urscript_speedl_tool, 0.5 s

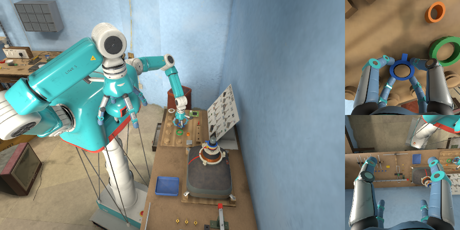R -150 388 492, 0 100 0, 80 -1 60, 126, tips 0 -73 123, 72 0 123, 0 72 123, -72 0 123. L 48 1060 1183, -1 100 1, 17 1 -99, 47, tips 0 29 123, 31 0 123, 0 -31 123, -30 0 123. Base. Camera 1806, -1 63 77, 100 1 0

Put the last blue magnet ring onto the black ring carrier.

speedl(in_tool([0.000, 0.000, 0.000, 0.00, 0.00, 0.00]), a=5) # right
rq_move(0) # right
set_thumb([0.000, 0.000, 0.000]) # right
set_index([0.000, 0.000, 0.000]) # right
set_middle([0.000, 0.000, 0.000]) # right
set_ring([0.000, 0.000, 0.000]) # right
speedl(in_tool([0.001, 0.003, -0.070, -0.02, 0.02, 0.14]), a=5) # left
rq_move(190) # left
set_thumb([0.000, 0.000, 0.000]) # left
set_index([0.000, 0.000, 0.000]) # left
set_middle([0.000, 0.000, 0.000]) # left
set_ring([0.000, 0.000, 0.000]) # left
set_base([0.000, 0.000, 0.000])
